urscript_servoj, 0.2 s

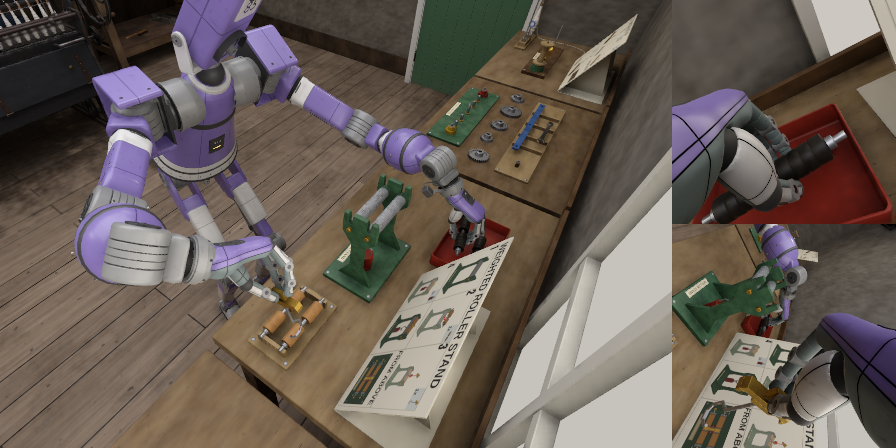R joints 112 36 -35 53 -81 92 87, 660 -239 316, 53 22 -82, -18 97 15, 4, tips 15 36 125, 22 54 126, 4 56 126, -12 49 122. L joints 87 29 -32 58 28 -64 30, 736 312 76, 12 -7 -99, -94 -32 -9, 19, tips 16 -29 124, 21 -64 125, 4 -61 125, -12 -62 122. Torso joints 379. Base. Camera 955 -413 835, -47 49 -73, 70 72 3
servoj([1.9604, 0.6350, -0.6128, 0.9253, -1.4214, 1.6103, 1.5234]) # right
rq_move(243) # right
set_thumb([0.015, 0.036, 0.125]) # right
set_index([0.022, 0.054, 0.126]) # right
set_middle([0.004, 0.056, 0.126]) # right
set_ring([-0.012, 0.049, 0.122]) # right
servoj([1.5225, 0.5004, -0.5530, 1.0193, 0.4967, -1.1142, 0.5291]) # left
rq_move(205) # left
set_thumb([0.016, -0.029, 0.124]) # left
set_index([0.021, -0.064, 0.125]) # left
set_middle([0.004, -0.061, 0.125]) # left
set_ring([-0.012, -0.062, 0.122]) # left
set_torso([0.379])
set_base([0.000, 0.000, 0.0000])

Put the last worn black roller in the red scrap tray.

servoj([1.9596, 0.6365, -0.6121, 0.9290, -1.4207, 1.6103, 1.5255]) # right
rq_move(255) # right
set_thumb([0.017, 0.045, 0.123]) # right
set_index([0.020, 0.045, 0.122]) # right
set_middle([0.004, 0.055, 0.125]) # right
servoj([1.4899, 0.4809, -0.5633, 0.9788, 0.4675, -1.0565, 0.5330]) # left
rq_move(244) # left
set_thumb([0.015, -0.051, 0.116]) # left
set_index([0.020, -0.051, 0.121]) # left
set_middle([0.004, -0.056, 0.123]) # left
set_ring([-0.012, -0.058, 0.121]) # left
